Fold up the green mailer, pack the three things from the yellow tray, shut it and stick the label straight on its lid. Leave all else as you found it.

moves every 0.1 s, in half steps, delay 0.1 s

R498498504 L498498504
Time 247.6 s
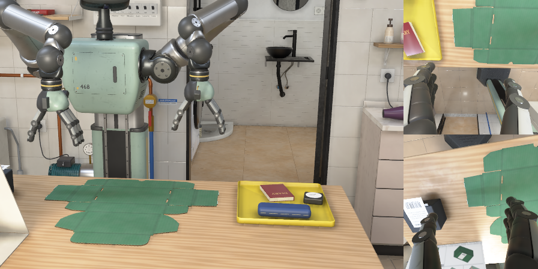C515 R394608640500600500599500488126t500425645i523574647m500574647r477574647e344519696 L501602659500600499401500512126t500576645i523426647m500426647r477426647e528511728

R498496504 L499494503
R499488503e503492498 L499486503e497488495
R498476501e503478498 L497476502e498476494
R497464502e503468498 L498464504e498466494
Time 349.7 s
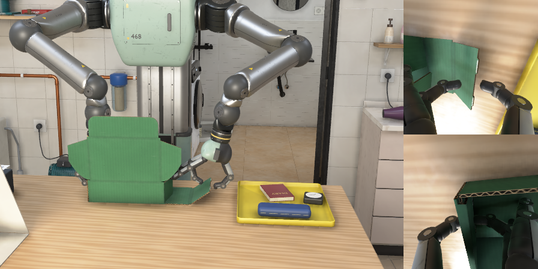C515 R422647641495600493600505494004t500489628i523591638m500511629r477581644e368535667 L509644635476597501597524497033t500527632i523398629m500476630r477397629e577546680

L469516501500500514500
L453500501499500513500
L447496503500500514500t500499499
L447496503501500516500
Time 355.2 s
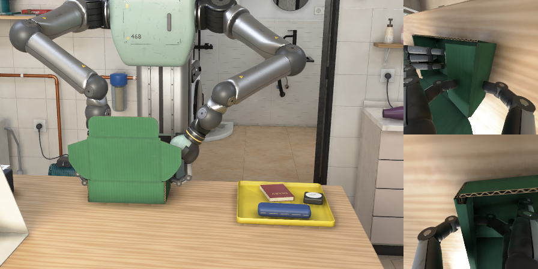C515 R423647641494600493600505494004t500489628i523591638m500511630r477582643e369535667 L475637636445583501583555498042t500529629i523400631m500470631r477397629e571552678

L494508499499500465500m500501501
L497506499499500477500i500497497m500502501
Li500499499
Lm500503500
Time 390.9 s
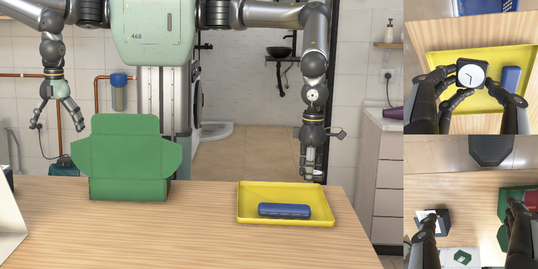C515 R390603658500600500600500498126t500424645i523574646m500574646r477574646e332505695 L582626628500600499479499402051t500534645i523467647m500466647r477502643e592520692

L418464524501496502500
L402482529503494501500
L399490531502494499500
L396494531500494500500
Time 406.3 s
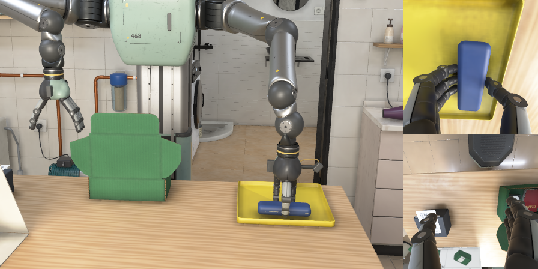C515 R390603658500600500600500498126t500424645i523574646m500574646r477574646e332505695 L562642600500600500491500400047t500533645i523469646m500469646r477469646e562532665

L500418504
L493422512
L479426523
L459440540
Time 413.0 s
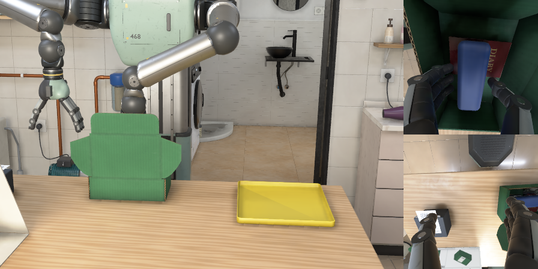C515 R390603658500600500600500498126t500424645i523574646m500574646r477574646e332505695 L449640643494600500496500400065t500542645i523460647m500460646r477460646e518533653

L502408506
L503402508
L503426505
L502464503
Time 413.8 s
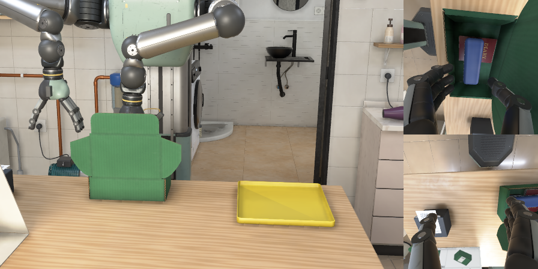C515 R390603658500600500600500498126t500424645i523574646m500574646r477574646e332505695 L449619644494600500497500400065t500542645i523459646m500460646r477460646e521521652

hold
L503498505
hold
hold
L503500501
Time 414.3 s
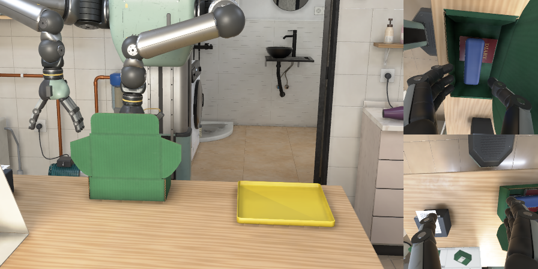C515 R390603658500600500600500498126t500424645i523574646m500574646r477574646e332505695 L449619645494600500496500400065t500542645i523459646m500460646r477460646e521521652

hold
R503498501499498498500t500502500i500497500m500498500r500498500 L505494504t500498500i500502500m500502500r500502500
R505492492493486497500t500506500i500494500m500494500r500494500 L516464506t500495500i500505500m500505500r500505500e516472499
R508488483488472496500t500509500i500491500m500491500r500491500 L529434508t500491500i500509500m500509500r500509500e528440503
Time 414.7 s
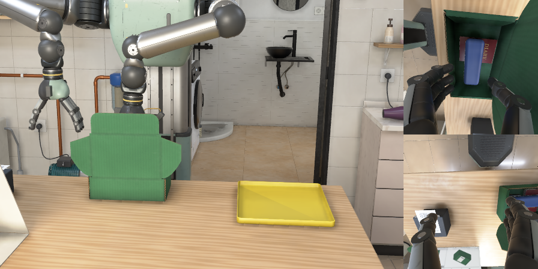C515 R390603658501600499600499500126t500425645i523572646m500573647r477573647e332505695 L450618645494600500496500400064t500542645i523460647m500460646r477460646e522521652

R510484479486466493500t500511500i500490500m500490500r500490500 L536418508t500489500i500511500m500511500r500511500e533426507
R510486479486466493500t500510500i500490500m500490500r500490500 L535420511t500488500i500512500m500512500r500512500e535432511
R507484477486466493500t500508500i500489500m500489500r500490500 L534418509t500488500i500511500m500511500r500511500e534424516
R507486477486464493500t500507500i500489500m500489500r500489500 L533422507t500492498i500504499m500504499r500504499e532428520
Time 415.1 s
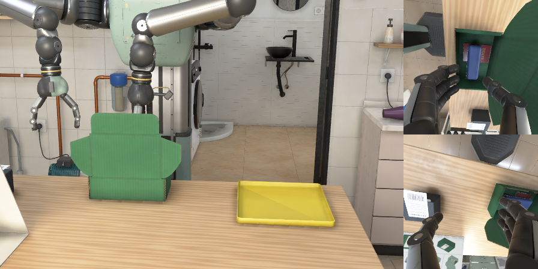C515 R392600653507599490597495525105t500437645i523560647m500560647r477560647e329505698 L457601646493600499496499400041t500531645i523472647m500472647r477472647e529507653

R508486476484466494500t500506500i500488500m500488500r500489500 L529424498501500502500t500499500i500501500m500501500r500501500e536446520
R509486477484466494500t500507500i500489500m500489500r500489500 L529430489499500506500t500498500i500502500m500502500r500502500e543464520
R509486477486466493500t500507500i500488500m500488500r500488500 L524446482495500515500t500494499i500503500m500503500r500503500e561482521
R508486476486464493500t500508499i500488500m500488500r500488500 L518460476492498524500t500482494i500509498m500509498r500509498
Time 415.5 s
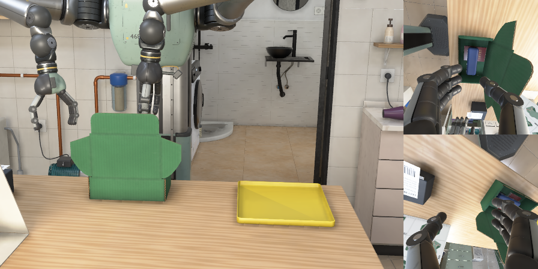C515 R393597647516597482586495550085t500444645i523546647m500547647r477548647e326506703 L462585645490599498497498400033t500526645i523476646m500476646r477476646e538494658

R508486476486466493500t500509499i500488500m500488500r500488500 L515468471491498527500t500499500i500502500m500501500r500501500
R509486477486466493500t500510500i500488500m500488500r500489500 L513472468489498528500t500495499i500504500m500503500r500503500
R507486477486466493500t500510500i500488500m500488500r500488500 L509472466491498530500t500507503i500497501m500497501r500497501e571534526
R507486477486466493500t500510500i500488500m500488500r500488500 L507474467491498530500
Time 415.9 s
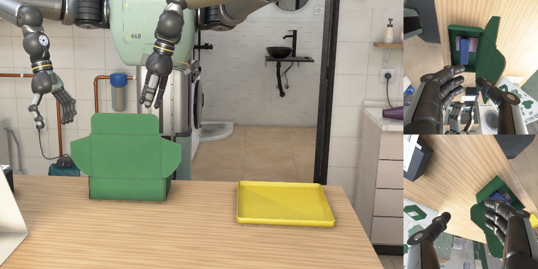C515 R395594641527594478570497571062t500453645i523532647m500533647r477534647e324508707 L465578638470595491499490400021t500518643i523480646m500480646r477480646e554496663

R507486477486466493500t500510500i500495500m500495500r500493500 L507482470489498528500
R507486477486466493500t500511500i500495500m500495500r500495500 L502490473488498526500
R507486477484464494500t500512500m500497500r500496500 L492508479493500519500
R507486477484464494500t500512500m500497500 L482526483496500509500
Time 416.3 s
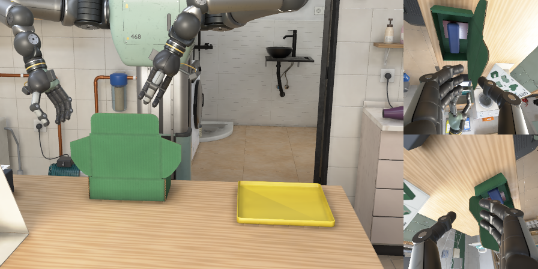C515 R396592635538590477549502587042t500464645i523524647m500525647r477525647e323509709 L465575631452586484503484401027t500523645i523478646m500478646r477478646e567503669

R505488475486466493500t500503499i500498499e503494493 L477538491
R504488473486466493500t500512497i500493498m500492498r500492498 L473542498
R505486475486466493500t500502500i500499500m500499500r500499500 L474542500
R508486479486468493500t500504501i500501501r500501500 L478544502t500501500
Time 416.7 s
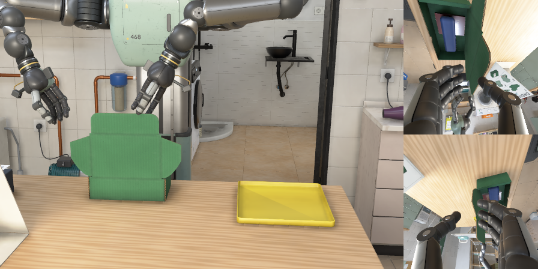C515 R397589630548585479525510596028t500474644i523520645m500520646r477519646e323509708 L459583628450585483503482402027t500523645i523478646m500478646r477478646e565509666

R506490487492480495500t500504499i500499500m500499500r500499500 L489544509502500499500
Rt500502500i500502500m500502500r500502500
Rt500501500 L498540508t500500502
R498502497500500500500 Lt500499502
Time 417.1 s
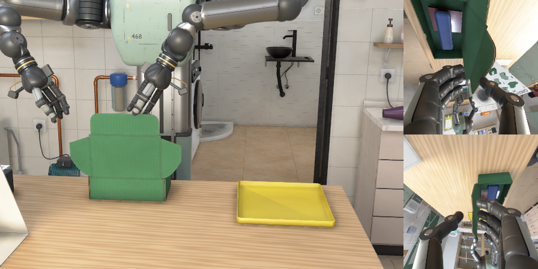C515 R399587628553582481513515598025t500477644i523520646m500520646r477520646e324509706 L457584628449583479504478402029t500525643i523478646m500478646r477478646e563510665

Lt500499503
R498498501 Lt500497502
Lt500501501i500501500m500501500r500501500
Lt500502500i500504500m500504500r500504500
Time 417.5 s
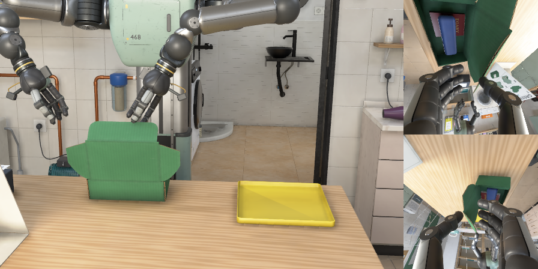C515 R398588627553582481513514598027t500476645i523522646m500522646r477522646e324509706 L457588628450585482504481402028t500524645i523478646m500478646r477478646e562512664

L501502509
L502504506502502499500i500504500m500504500r500504500
L500504504i500504500m500504500r500504500
L500504504500502500500i500504500m500504500r500504500
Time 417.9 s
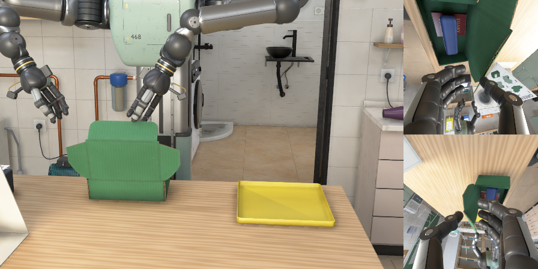C515 R398587627553582481513515598027t500476645i523522646m500522646r477522646e324509706 L457588629450585482503481402026t500526645i523482646m500482646r477482646e562512664

Li500504500m500504500r500504500
L502504506i500504500m500504500r500504500
Li500504500m500504500r500504500
L502504506500502500500i500504500m500504500r500504500
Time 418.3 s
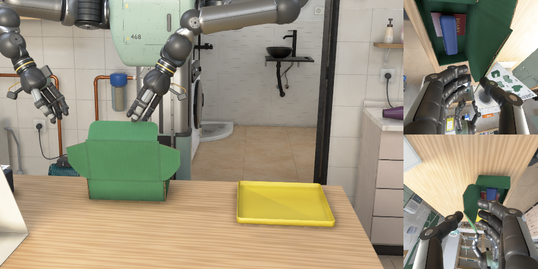C515 R398587627553582481513515598027t500476645i523522646m500522646r477522646e324509706 L457588629449584482503481402022t500526645i523486646m500486646r477486646e563512665

L501504509497502499500i500504500m500504500r500504500
L501506516487504499500i500504500m500504500r500504500
L502508522473506498500i500505500m500504500r500504500
L501510528466508498500i500505500m500504500r500504500e512508507
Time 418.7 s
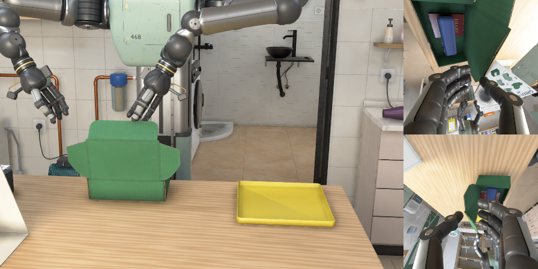C515 R398587627553582481513515598027t500476645i523522646m500522646r477522646e324509706 L457588631449583477500473404017t500526645i523491646m500491646r477491646e564512665

L503510527464508499500i500505500m500504500r500504500
L501510521464506499500t500496500i500500499m500501500r500501500
L502514515466504498500t500492498i500501499m500501499r500501499
L502514511463506498500t500488497i500502498m500503498r500503498
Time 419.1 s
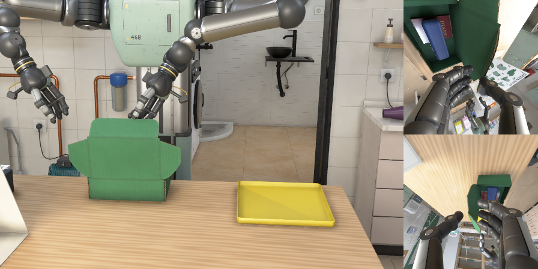C515 R398587627553582481513515598027t500476645i523522646m500522646r477522646e324509706 L457590635448574457496448415014t500526645i523495646m500494646r477494646e567515667

L500516507463506498500
L500518507465504497500
L499518506465504497500e514556515
L499518503466504498500e513560520
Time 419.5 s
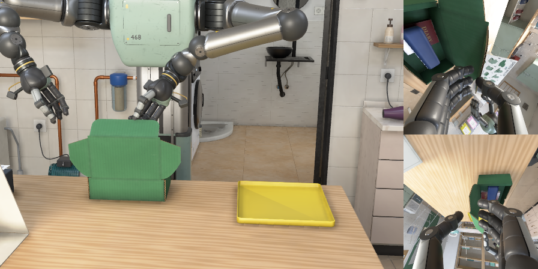C515 R398587627553582481513515598027t500476645i523522646m500522646r477522646e324509706 L457592636448561440492427432003t500518643i523497645m500497645r477497645e570524669

L502518499469502496500e510566520
L502518496469502496500t500497499e505582523
L503518493469502496500e495596525
L505520492469500496500e485596524
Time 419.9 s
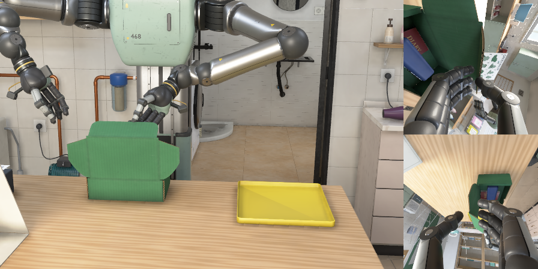C515 R398587627553582481513515598027t500476645i523522646m500522646r477522646e324509706 L456595635448547429488414451003t500518643i523497644m500497645r477497645e572539673

L505522490466500495500e472590520
L504526488462500493500e464580514
L505526485461498494500e462568510
L503524486460498497500e460560511
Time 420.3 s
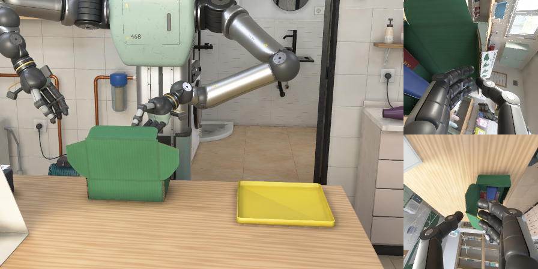C515 R398587627553582481513515598027t500476645i523522646m500522646r477522646e324509706 L456600632449531420484405474003t500518643i523497644m500497645r477497645e567557677

L504524488460498497500e464558518
L502522489462498496500e473560529
L503514493476498496500e486542523
hold
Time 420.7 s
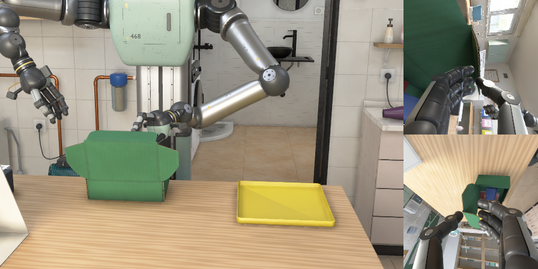C515 R398588627553582481513515598027t500476645i523522646m500522646r477522646e324508706 L457604629450509414481402500004t500518643i523497644m500497645r477497645e560569681

hold
hold
hold
L503492508515500502500
L503482512531500504500t500497499i500498500m500497500r500497500
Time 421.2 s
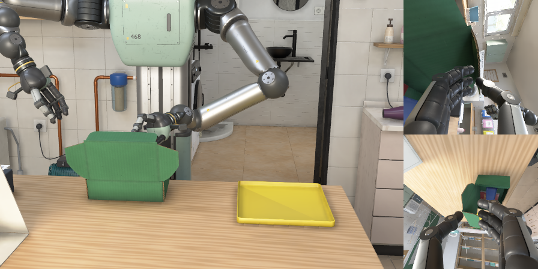C515 R398587627553582481513515598027t500476645i523522646m500522646r477522646e324509706 L457604629450508414481402502004t500518643i523497644m500497645r477497645e560572682

L502476515537502505500t500501501i500490502m500490502r500490502
L501476513538502504500t500505501i500483502m500483502r500483502
L501476513538500504500t500506502i500483502m500484502r500484502
L500476514538500504500
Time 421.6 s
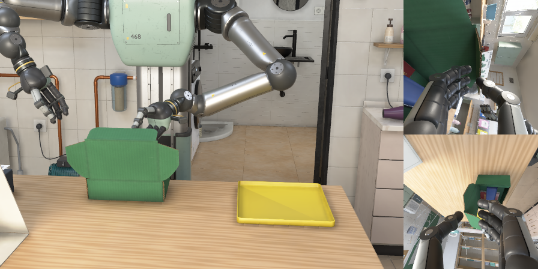C515 R398587627553582481513515598027t500476645i523522646m500522646r477522646e324509706 L457600632449528418484404477013t500520644i523489646m500489646r477489646e566563681

L500482514534500505500t500503501e532424484
L500482512531500504500i500498500e526418481
L500484512531500504500e520424483
L503486512529500505500e512434485
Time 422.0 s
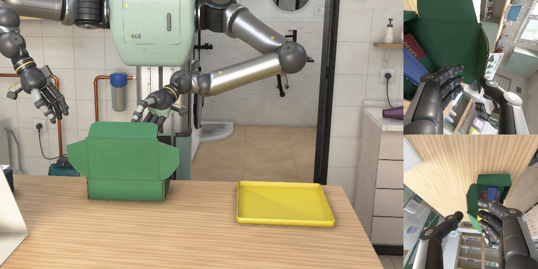C515 R398587627553582481513515598027t500476645i523522646m500522646r477522646e324508706 L457596634449546427488412454029t500525645i523478647m500479647r477479647e573548677

L506486513531500504500t500499500e504442483
L521468525532500501500e506434487
L542450540531498499500t500498500e516420495
L563452531532496501500e537416517
